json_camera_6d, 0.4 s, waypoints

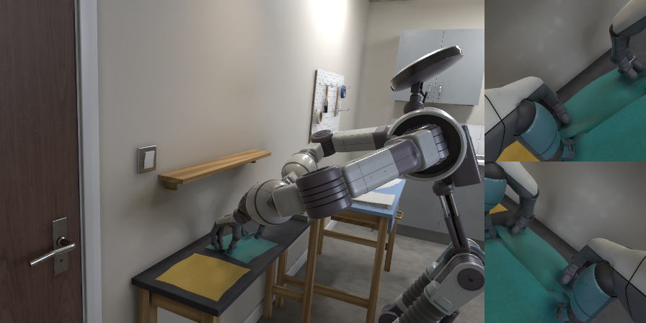R 37 314 1607, -15 97 21, -94 -20 27, 35, tips 21 31 153, 29 86 154, 6 85 154. L -69 337 1457, -13 96 25, 78 26 -57, 32, tips 21 -32 153, 30 -84 155, 6 -85 155. Base. Camera 1437, 6 -98 -19
{"right": {"position": [0.037, 0.314, 1.607], "rotation": [-0.302, 0.162, -0.939, -0.942, -0.205, 0.267], "gripper": 0.035, "thumb": [0.021, 0.031, 0.153], "index": [0.029, 0.086, 0.154], "middle": [0.006, 0.085, 0.154]}, "left": {"position": [-0.069, 0.337, 1.457], "rotation": [0.609, -0.119, 0.784, 0.782, 0.256, -0.568], "gripper": 0.032, "thumb": [0.021, -0.032, 0.153], "index": [0.030, -0.084, 0.155], "middle": [0.006, -0.085, 0.155]}, "base": [0.000, 0.000, 0.000]}

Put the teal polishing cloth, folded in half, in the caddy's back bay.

{"right": {"position": [0.051, 0.319, 1.600], "rotation": [-0.303, 0.167, -0.938, -0.943, -0.194, 0.270], "gripper": 0.021, "thumb": [0.022, 0.043, 0.151], "index": [0.029, 0.077, 0.153], "middle": [0.006, 0.080, 0.153]}, "left": {"position": [-0.056, 0.342, 1.448], "rotation": [0.609, -0.118, 0.785, 0.783, 0.248, -0.570], "gripper": 0.003, "thumb": [0.023, -0.053, 0.148], "index": [0.030, -0.069, 0.151], "middle": [0.006, -0.076, 0.152]}, "base": [0.000, 0.000, 0.000]}
